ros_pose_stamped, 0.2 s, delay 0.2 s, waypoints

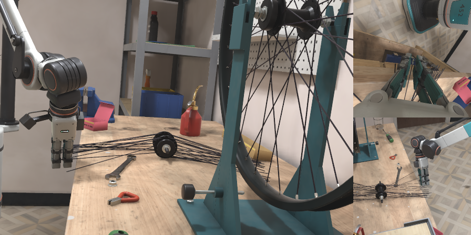R 567 -30 -5, -36 32 -88, -73 49 47, 13. Camera 1303 -672 275, -52 84 -15, 84 54 10
pose: {position: {x: 0.5673, y: -0.0301, z: -0.0045}, orientation: {x: 0.450, y: -0.859, z: -0.231, w: 0.086}}
gripper: {position: 0.0130}

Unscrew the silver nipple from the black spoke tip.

pose: {position: {x: 0.5684, y: -0.0304, z: -0.0054}, orientation: {x: 0.450, y: -0.860, z: -0.228, w: 0.085}}
gripper: {position: 0.0000}
